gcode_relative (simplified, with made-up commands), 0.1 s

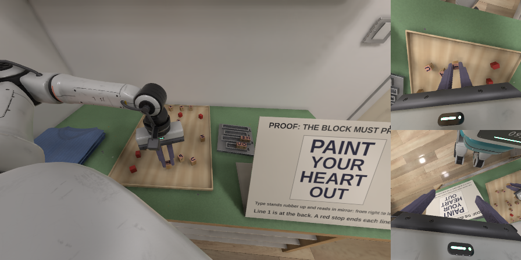R 343 -146 377, 0 0 -100, 0 100 0, 128. L 317 286 46, 1 0 -100, -76 65 -1, 19. Base. Head 34 43. Camera 139 46 464, 61 41 -68, 56 -83 0

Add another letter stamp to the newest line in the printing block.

T2 G91 G1 X0.5 Y-1.0 Z11.9 A0.0 B0.0 C0.0 S0.0
